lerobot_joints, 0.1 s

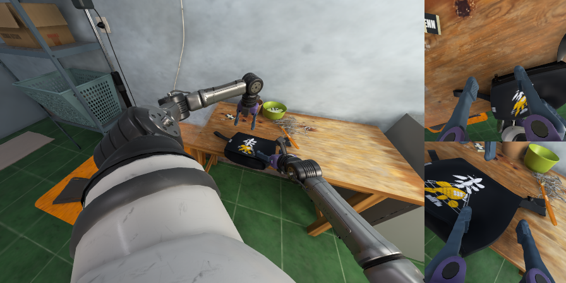R joints 61 -22 -88 47 -125 25 7, 496 336 32, 31 78 -55, 93 -37 0, 88. L joints 38 64 -30 87 67 -97 -132, 484 523 74, 5 3 -100, 62 -78 0, 72. Torso joints 110. Camera 77 74 505, 32 65 -69, 90 -45 0
{"right_j1.pos": 60.9, "right_j2.pos": -21.9, "right_j3.pos": -87.7, "right_j4.pos": 47.5, "right_j5.pos": -124.6, "right_j6.pos": 24.9, "right_j7.pos": 6.6, "right_grip.pos": 88, "left_j1.pos": 38.1, "left_j2.pos": 63.8, "left_j3.pos": -29.7, "left_j4.pos": 86.6, "left_j5.pos": 66.5, "left_j6.pos": -97.3, "left_j7.pos": -132.1, "left_grip.pos": 72, "t1.pos": 110.1}

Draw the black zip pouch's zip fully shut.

{"right_j1.pos": 60.0, "right_j2.pos": -22.4, "right_j3.pos": -88.1, "right_j4.pos": 45.8, "right_j5.pos": -123.8, "right_j6.pos": 23.7, "right_j7.pos": 5.1, "right_grip.pos": 88, "left_j1.pos": 38.1, "left_j2.pos": 63.8, "left_j3.pos": -29.7, "left_j4.pos": 86.6, "left_j5.pos": 66.5, "left_j6.pos": -97.3, "left_j7.pos": -132.1, "left_grip.pos": 72, "t1.pos": 110.1}
